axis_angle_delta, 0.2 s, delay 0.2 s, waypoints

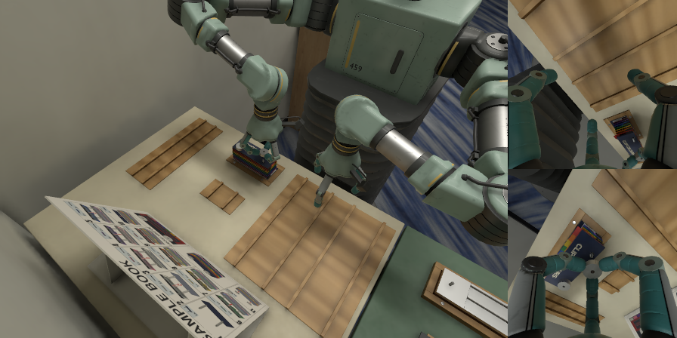R 373 -136 96, 0 0 -100, 98 21 0, 21, tips 0 -19 131, 16 9 132, -16 9 131. L 351 72 102, 0 0 -100, 100 4 0, 110, tips 0 63 147, 55 -31 147, -55 -32 147. Base. Camera 820 204 708, -49 -41 -77, -65 76 1

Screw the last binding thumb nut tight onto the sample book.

right position: 0.0 -0.1 -0.6; rotation: -0.07 -0.05 -1.00 0.2; gripper: 0.7; thumb: 0.0 0.4 -0.1; index: -0.6 -0.4 -0.4; middle: 0.6 -0.3 -0.3
left position: 0.0 0.1 0.0; rotation: 0.34 -0.37 -0.87 0.6; gripper: 11.1; thumb: 0.0 0.0 0.0; index: 0.0 0.0 0.0; middle: 0.0 0.0 0.0
base: 0.0 0.1 0.0
